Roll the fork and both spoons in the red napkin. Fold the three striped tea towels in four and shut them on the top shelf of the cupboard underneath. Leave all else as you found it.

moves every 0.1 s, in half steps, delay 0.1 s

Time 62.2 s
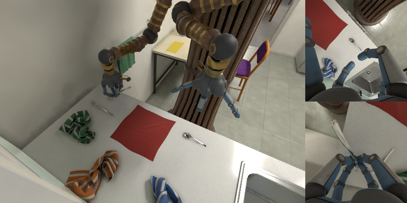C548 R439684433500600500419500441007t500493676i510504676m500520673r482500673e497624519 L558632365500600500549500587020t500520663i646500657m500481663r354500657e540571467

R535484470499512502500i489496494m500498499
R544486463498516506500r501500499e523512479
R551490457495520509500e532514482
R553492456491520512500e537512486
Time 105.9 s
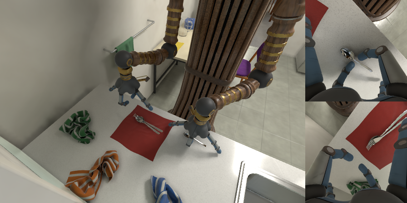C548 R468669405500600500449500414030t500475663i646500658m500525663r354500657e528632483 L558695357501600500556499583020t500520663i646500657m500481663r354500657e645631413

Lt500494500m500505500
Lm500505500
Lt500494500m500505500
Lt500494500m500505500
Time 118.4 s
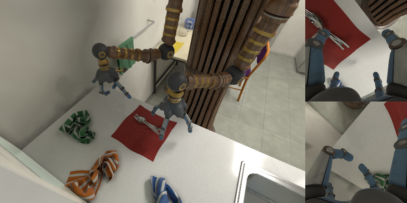C548 R434674431500600500451500413030t500475663i646500658m500525663r354500657e523631478 L526672370500600500549500587195t500609679i609500679m500391679r390500679e613631420

Rt500488509i494500505m500512509r506500505
Rt500464518i483500513m500540519r518500513
Rt500433517i471500518m500568517r529500518
Rt500435508i470500516m500570507r530500516
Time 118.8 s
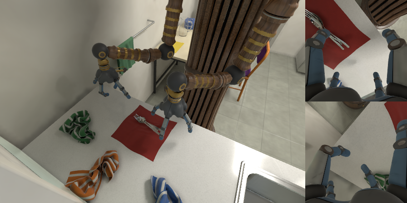C548 R434674431500600500451500413075t500453677i636500666m500547678r364500665e523631478 L526672370500600500549500587195t500610679i609500679m500391679r390500679e613631420

Rt500452498m500548498r521500510
Rt500476496m500525495
hold
hold
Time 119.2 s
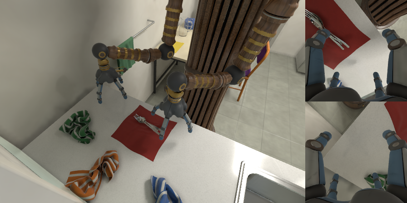C548 R434674431500600500451500413195t500392679i611500678m500607680r389500678e523631478 L526672370500600500549500587195t500610679i610500679m500391679r390500679e613631420

R511500498502496501500t500508500i496500501m500497500r504500501 L505502504500502500500t500496500i496500500m500503500r504500500
R522502493500492500500t500513500i490500500m500491500r510500500 L506504507500508500500t500491500i491500500m500509500r509500500
R533504491500488500500i488500500m500488500r512500500 L506506511500514500500t500488500i488500500m500512500r512500500
R540506490500484500500t500508500i489500500m500489500r511500500 L508508514500516500500t500490500i488500500m500511500r512500500
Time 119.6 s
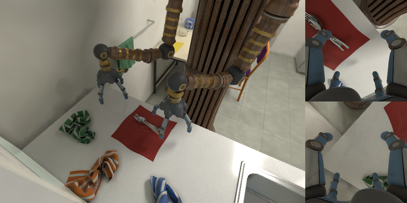C548 R436675430500600500454500411187t500398679i606500679m500605679r394500679e524631480 L526672371501600500552500586192t500606679i605500679m500394679r394500679e613631420

R543506489500482500500t500505500i489500500m500489500r511500500 L508510514500516500500t500492500i488500500m500511500r511500500
R544506487500482500500t500504500i488500500m500489500r512500500 L508510512499518502500t500495500i488500500m500511500r511500500
R542508486500482500500t500504500i489500500m500489500r511500500 L508510514499518502500t500495500i488500500m500511500r512500500
R542508486498482499500t500506500i489500500m500489500r511500500 L508510514500518500500t500494500i488500500m500511500r512500500
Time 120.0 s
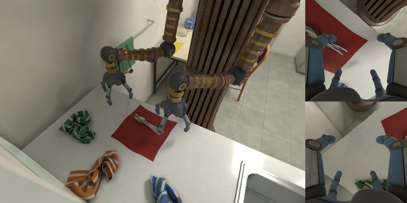C548 R446677427500600501467500405162t500407679i589500679m500589679r411500679e526632488 L528675374500600500564500577163t500593679i588500679m500411679r411500679e617632419

R543506489498482499500t500507500i489500500m500489500r511500500 L506508513500518500500t500493500i488500500m500511500r512500500
R543508489500482500500t500508500i488500500m500489500r512500500 L506508513502518501500t500492500i488500500m500511500r512500500
R544508487500484500500t500508500i488500500m500489500r512500500 L508510514502518501500t500491500i488500500m500511500r512500500
R542506486498484499500t500509500i488500500m500489500r512500500 L508510514500518500500t500491500i488500500m500511500r512500500
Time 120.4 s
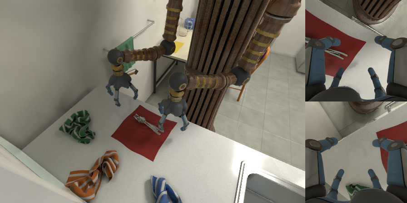C548 R453678425499600500479500402143t500415679i578500679m500577679r422500679e527632495 L528677376500600500572500569144t500586679i576500679m500422679r423500679e620632419

R543506489499482497500t500509500i488500500m500488500r512500500 L508510514500518500500t500491500i488500500m500512500r512500500
R544508487501482498500t500509500i488500500m500488500r512500500 L507510515500516500500t500491500i488500500m500512500r512500500
R541508488500482500500t500509500i488500500m500488500r512500500 L508510514500516500500t500491500i488500500m500512500r512500500
R541506488500482500500t500511500i488500500m500488500r512500500e494498521 L508510514500518500500t500489500i488500500m500512500r512500500
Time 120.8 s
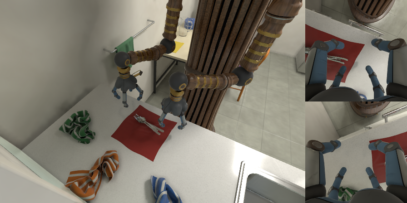C548 R464681421500600500494500400116t500427679i562500679m500562679r438500679e527632500 L530680380501600500582500557116t500573679i560500679m500437679r439500679e623632419

R544506487500482500500t500511500i488500500m500487500r512500500 L508510514500518500500t500488500i488500500m500513500r512500500
R544508487498482499500t500512500i487500500m500487500r513500500 L506510513500518500500t500488500i488500500m500513500r512500500
R543508489498482499500t500513500i487500500m500487500r513500500 L506508513499518502500t500488500i488500500m500513500r512500500
R541508488500482500500t500513500i487500500m500487500r513500500 L508508514499518502500t500487500i488500500m500513500r513500500
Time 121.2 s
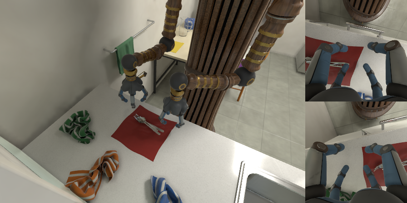C548 R472682418500600500507500400087t500441679i548500679m500548679r452500679e526632505 L531682382501600500589500545087t500559679i546500679m500452679r453500679e626632418

R542508486500482500500t500513500i487500500m500487500r513500500 L508510514500518500500t500487500i488500500m500513500r513500500
R541506488501482498500t500514500i494500500m500494500r506500500 L506510513502516501500t500487500i494500500m500506500r506500500
R538506491501484498500t500514499i494500499m500494499r506500499 L506508513502514501500t500487500i495500500m500506500r505500500e508500490
R531506491500488500500t500504499 L505506510500514500500t500493499i498500499m500503499r502500499
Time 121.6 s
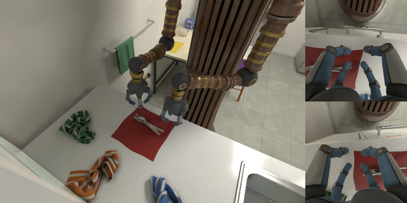C548 R481684416500600500521500402058t500458680i536500679m500536679r464500679e526632508 L532684385500600500594500534059t500543679i535500679m500464679r465500679e629632417

R524504494498492499500t500503498i491500497m500491497r509500497 L503504508500510500500t500497498i493500497m500509497r508500497
R516500498498494499500t500502500i499500500m500499500r501500500 L505504504500506500500t500497500i499500500m500501500r501500500
R509500499 Lt500499500i499500500m500502500r501500500
Rt500503501 Lt500496499i496500499m500504499r503500499
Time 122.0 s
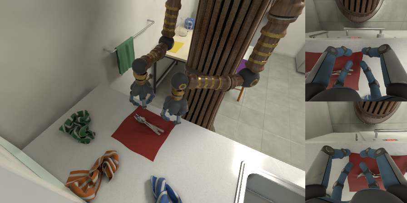C548 R485685414500600500527500404047t500463678i531500678m500530678r470500678e525632509 L532685386500600500596500527048t500536678i531500678m500469678r469500678e630632416

Rt500500499i499500500m500499500r501500500 Lt500499500i501500500m500499500r499500500
Rt500503499i494500498m500494498r506500498 Lt500499500i499500500m500501500r501500500
Rt500501500i499500500m500499500r501500500 Lt500497499i496500498m500503498r504500498
R502502501t500504499i496500498m500496498r504500498 L501502503t500496499m500505498r506500498
R502506501t500505498i494500497m500495497r505500497 L501506503t500501501i502500501m500498501r498500501
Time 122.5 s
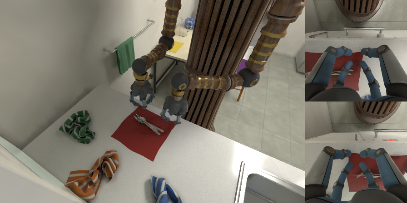C548 R485685414500600500527500404044t500466678i529500678m500529678r471500678e525632509 L532685386500600500596500527045t500535678i530500678m500470678r469500678e630632416

R502510501t500501501i503500501m500504501r496500501 L504512501t500499500i500500501m500500501r500500501
R502514501 L504514501t500501501i506500502m500494502r494500502
R504516501 L502516501i504500501
R504516501i503500501 L502516501
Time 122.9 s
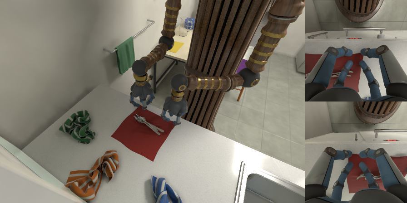C548 R485688414500600500527500404042t500468678i529500678m500530678r470500678e525632509 L532688387500600500596500527042t500533678i529500678m500471678r471500678e631632416

R502514501 L502514501
R502510501 L502510501
R501506503 L502508501
R501504503
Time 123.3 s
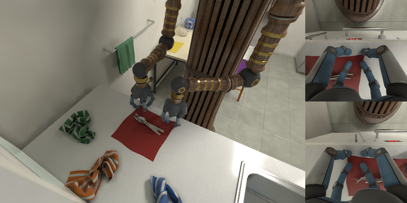C548 R485691414500600500527500404046t500468679i532500679m500533679r467500679e525631510 L532691387500600500596500527046t500533679i532500678m500467679r467500679e631632416

R502502501 L502502501
hold
hold
R503500497t500503500i498500500m500498500r502500500 L499500502t500498500i498500500m500502500r502500500
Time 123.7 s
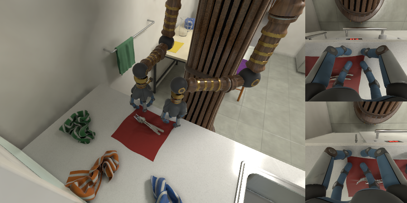C548 R485692414500600500527500404046t500468679i532500679m500533679r467500679e525631510 L532692386500600500596500527046t500533679i532500678m500468678r468500678e632632416

R502500494t500506500i496500500m500495500r504500500 L496502500t500496500i496500500m500504500r504500500
R503500493 L494502498t500496500
R503500493t500504500i496500500m500495500r504500500 L494502498t500496501i496500501m500504501r504500501
Ri499500500m500499500r501500500 Lt500498500i499500500m500500501r500500501
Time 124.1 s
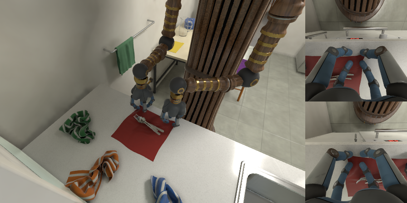C548 R486692413500600500527500404037t500472679i529500679m500529679r470500679e525632509 L531692386500600500596500527039t500530679i530500678m500471678r471500678e630632416

Rt500506497i492500496m500492496r508500496 Lt500491496i487500494m500512494r512500494
Rt500512494i483500492m500483492r516500492 Lt500481490i474500486m500525486r526500486
Rt500515493i480500490m500480490r520500490 Lt500478488i469500482m500531482r531500482
Rm500485492 Lt500486492i479500487m500521487r521500487
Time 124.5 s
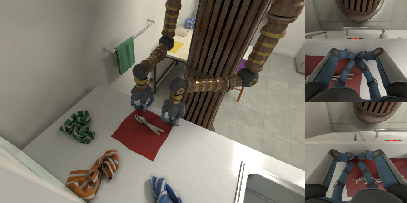C548 R486692413500600500527500404016t500482675i518500674m500518674r481500674e526632508 L530692386500600500596500527009t500516673i512500671m500487671r487501671e629632416

R503498499t500495505i509500507m500508507r491500507 L502498501t500490495i485500491m499516490r516498490
R503500497t500494506i509500508m500509508r490500508 L498498499t500490494i484500490m499517489r517498489
R504500495m500507507r492500507 L494498498
R505498493i500500502m500501502r500500502 L494498498t500489493i483500489m499518488r518498488
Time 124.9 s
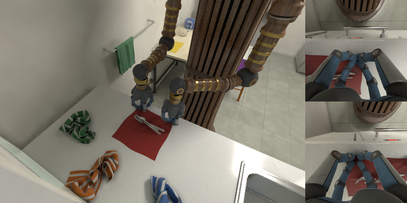C548 R486692412500600500527500404017t500482678i520500678m500519678r479500677e526632508 L530692386500600500596500527004t500513672i510501670m501489671r490502671e629632417

R504500495t500504498i494500497m500494497r506500497 L496500499
Rt500513493i481500489m500482489r518500490
Rt500516491i477500486m500477486r522500487 Lt500488493i483499488m499519488
R502498501t500510495i485500492m500485492r514500492
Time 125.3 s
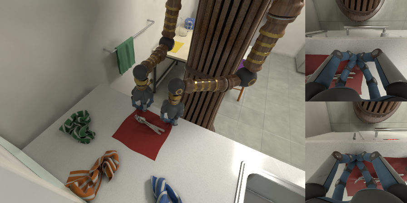C548 R486692411500600500527500404002t500489675i511500674m500511674r488500674e526632507 L529692385500600500596500527004t500513672i510501671m501490671r490503671e628632417

Rt500492504i508500505m500509505r493500505 L501498503i482499488
Lr519497487
Lt500488492m499519487
Rm500504502 L501498503i481499488
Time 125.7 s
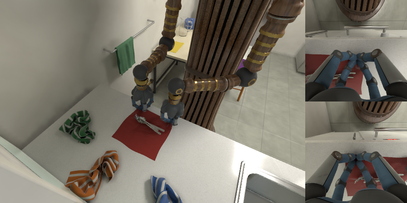C548 R486692411500600500527500404013t500484678i517500678m500516677r483499677e526632507 L529692386500600500596500527003t500513673i510501671m501490671r490503672e628632417

Rt500498501 Lt500487492m499520487
Rt500498501
Li481499487
Rt500497502 Lr520497486
R502500501t500501501i499500500m500498500r502501500 L500500500
R503500497t500504501i496500501m500496501r504501501 L498500499m499521486
R502500494t500505500m500496500 L496498499
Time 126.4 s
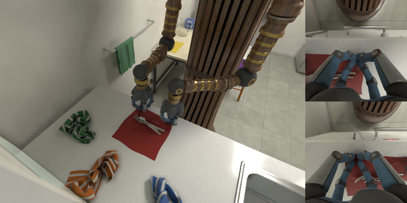C548 R486692411500600500527500404015t500483679i518500678m500518679r482500678e526632507 L529692386500600500596500527003t500513673i509501672m501490672r490503672e627632417

R503500493t500505500i495500500m500495500r505500500 L494498498
R505502493t500505500i495500500m500494500r506500500 L494500498t500486491i480499486
Rt500505500i495500500r505500500 Lr521497485
Rt500505500i495500500m500494500r506500500
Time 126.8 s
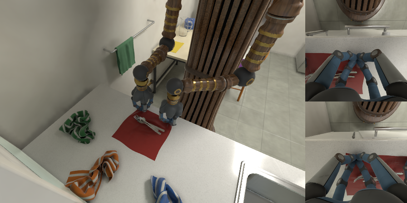C548 R486692410500600500527500404005t500488679i513500679m500513679r487500679e526632505 L527692385500600500596500527003t500513674i509501672m501490672r490503672e625632418

Rt500506499i494500499m500493500r507500500
Rt500508500i492500501m500492501r509500501
Rt500509499i491500500m500491499r510500499
Ri489501498
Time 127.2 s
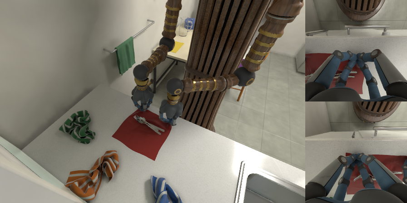C548 R487691409500600499527499404002t500489683i512499683m500510683r489500683e526632505 L527692385500600500596500527003t500513674i509501672m501490672r490503672e625632418

R502510501t500518490i478501488m500477488r524500488
Rt500528483i463501477m500462477r538500477
Rt500535477i454500466m500452467r548500466
hold
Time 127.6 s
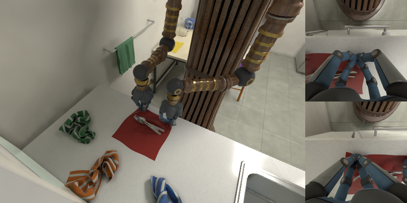C548 R487691409500600499527499404000t500490683i510500684m500509683r491500683e526632505 L527692385500600500596500527003t500513674i509501672m501490672r490503672e625632418

Rr547500467
hold
R501506503 L502496501
R499502502 L500492500
R499496504 L500488500
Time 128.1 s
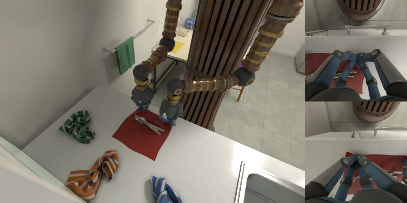C548 R487691409500600500527499404000t500490683i510499683m500508683r491500683e526632505 L527692385500600500596500527003t500513674i509501672m501490672r490503672e625632418

R500492504 L500486500
R501488503 L499484502
R502484501 L499484502
R502486501 L502488501
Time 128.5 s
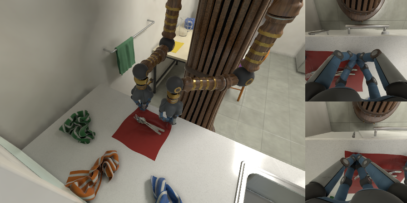C548 R486689409500600500527500404000t500490683i510499683m500508683r491500683e526632505 L527689385500600500596500527003t500513674i509501672m501490672r490503672e625632418

Rt500506497i494501497m500495498r506500497 L503494499
Rt500504496i496501495m500498496r503500495
R502498501
Rr505500495
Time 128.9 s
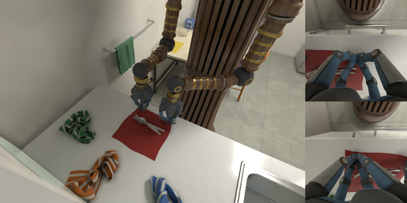C548 R486688409500600500527500404002t500489683i511499684m500510684r489500684e526632505 L527688385500600500596500527003t500513674i509501672m501490672r490503672e624632418

hold
Rt500508495i489500494m500489494r511500494
Rt500506497i492500496m500492496r508499496
Rt500505497m499492496r508500496
Rt500505497i492500496
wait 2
Ri491500495m499491495r509500495
Rm500491495
Rr508499495
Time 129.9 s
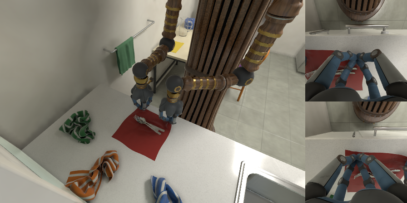C548 R486688409500600500527500404002t500490680i511501681m500512681r489501681e526632505 L527688385500600500596500527003t500513674i509501672m501490672r490503672e624632418

Ri492501495r509499495
Rt500506496
Ri491501495
Rt500505497i492501496m499492495r508500496
R503498508t500493500i504501499m499504498r496500498
R506498513t500477501i524501501m499523500r477500500
R508500514t500467499i533500499m499533498r466500498
R506500511t500472499i531500499m500531499r469500499
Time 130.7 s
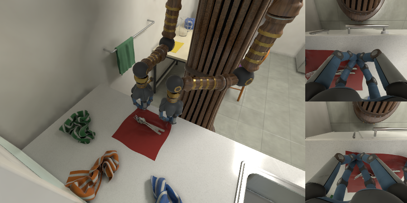C548 R487688411500600500527500404013t500483680i516501680m500516680r485501680e526632506 L527688385500600500596500527003t500513674i509501672m501490672r490503672e624632418

R506500513t500483498m500519499
R506498513t500494499i508499499r492500500
R508498512t500498500m500502500
R506498511i500499500r500499500
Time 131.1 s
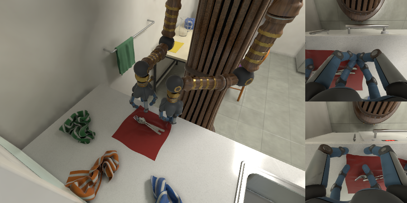C548 R487688413500600500527500404071t500455679i545501679m499545679r455501679e526632509 L527688385500600500596500527003t500513674i509501672m501490672r490503672e624632418

hold
R503500503t500501500i499500500m501499500r501499500
Rr501500500
hold
hold
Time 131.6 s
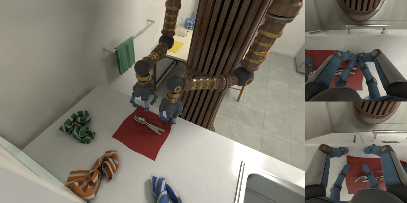C548 R488688415500600500527500404070t500455679i545500679m500545679r455500679e525631511 L527688385500600500596500527003t500513674i509501672m501490672r490503672e624632418

R502500501
R503504503
R504508506
R504512506
R502512505
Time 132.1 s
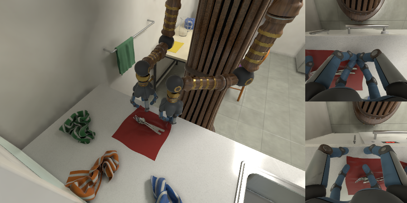C548 R488689415500600500527500404070t500455679i545500679m500545679r455500679e525631512 L527688385500600500596500527003t500513674i509501672m501490672r490503672e624632418

R503510503
R503508503
R503504503
hold
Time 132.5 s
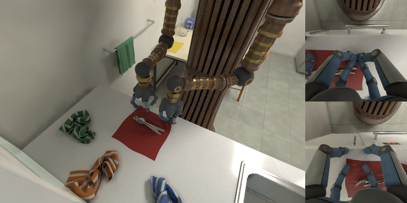C548 R489691416500600500527500404070t500455679i545500679m500545679r455500679e525631513 L527688385500600500596500527003t500513674i509501672m501490672r490503672e624632418

R502500501
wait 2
R503500497t500501500i499500500m500499500r501500500
R503500493t500506500i493500500m500493500r506500500
R504500491t500504500i496500500m500497500r503500500
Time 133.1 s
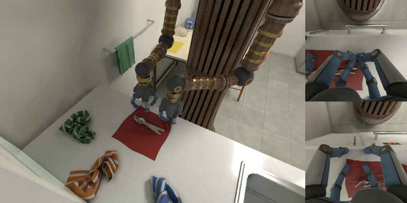C548 R489692416500600500527500404070t500455679i545500679m500545679r456500679e525631513 L527688385500600500596500527003t500513674i509501672m501490672r490503672e624632418

R504500491t500507498i490500497m500490497r510500497
Rt500515494i478500491m500478491r522500491
Rt500523490i467500484m500467484r533500484
R502498501t500521490i471500485m500471485r529500485
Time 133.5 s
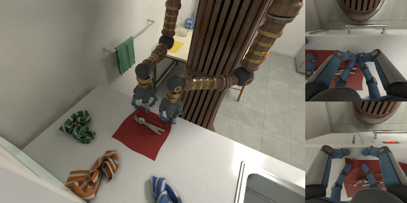C548 R489692414500600500527500404049t500464677i534500676m500534676r466500676e526631511 L527688385500600500596500527003t500513674i509501672m501490672r490503672e624632418

Rt500492506i512500508m500512508r488500508
Rt500489507i514500510m500514510r485500510
R503498497t500486509i518501512m500518512r481501512
R503498493t500500502i503500504m500503504r496500504
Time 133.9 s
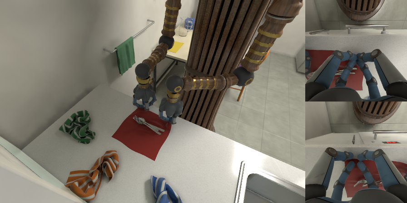C548 R489692414500600500527500404033t500471676i524500675m500524675r476500674e526631511 L527688385500600500596500527003t500513674i509501672m501490672r490503672e624632418

R504498491
R504498491t500505500i496500500m500496500r503500501
Rt500504500m500497500r504500500
R503500499t500504500
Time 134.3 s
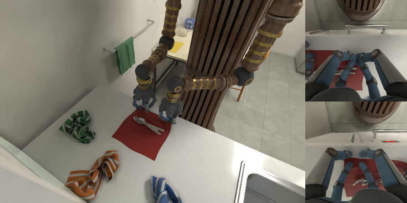C548 R489692412500600500527500404037t500471678i528500679m500527679r471500678e526632509 L527688385500600500596500527003t500513674i509501672m501490672r490503672e624632418

R502500501t500508496i487500494m500487494r513500494
Rt500501500i499500500m500499500r501500500
Rt500505498i493500497m500492497r507500497
Rt500497502i505500503m500504503r496500503
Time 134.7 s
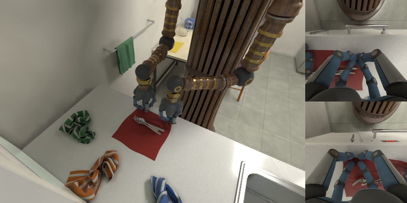C548 R489692412500600500527500404021t500478676i519500676m500519676r480500676e526632509 L527688385500600500596500527003t500513674i509501672m501490672r490503672e624632418

R503498497t500502501i500500502m500499502r500500502
R502498494t500501502r500500503
R503498493t500503501i498500501m500497501r503500501
R503500493t500504500i496500500r504500500
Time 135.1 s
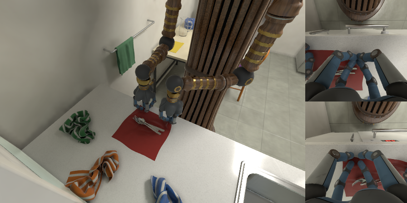C548 R489692411500600500527500404023t500478678i521500678m500520679r479500679e526632508 L527688385500600500596500527003t500513674i509501672m501490672r490503672e624632418

Rt500505498i493500497m500492497r507500497
Rt500513493i481500489m500481489r518501489
Rt500519489i472500482m500472482r528501482
Rt500512493i482500489m500482488r518500489
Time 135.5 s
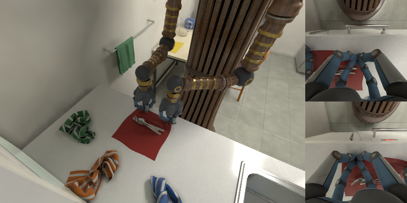C548 R489692410500600500527500404007t500485676i513500675m500512676r487500676e526632507 L527688385500600500596500527003t500513674i509501672m501490672r490503672e624632418

Rt500507496i488501493m500487492r513501493
R503498499t500515490i477501483m500476482r524501483
Rt500516489i475501482m500475481r525501482
R501498496m500474481
R502498494
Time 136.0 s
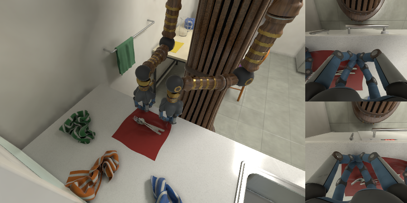C548 R489692410500600500527500404001t500489675i509499674m500509674r491499674e526632507 L527688385500600500596500527003t500513674i509501672m501490672r490503672e624632418

hold
hold
hold
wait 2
R500492504t500515490i477501483m500476482r523501483 L501492496
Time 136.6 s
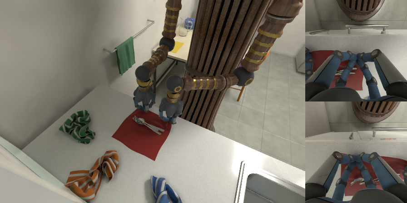C548 R489692409500600500527500404001t500489675i509499674m500509674r491499674e526632506 L527688385500600500596500527003t500513674i509501672m501490672r490503672e624632418

R498486510t500503496i491501493m500491492r509501492 L501486492
R498484512t500482502i517501502m500517502r483501502 L499484491
R497484514t500471504i533501505m500532504r468501505 L497484490
R497484514t500474504i533501506m500534506r467501506 L497482490
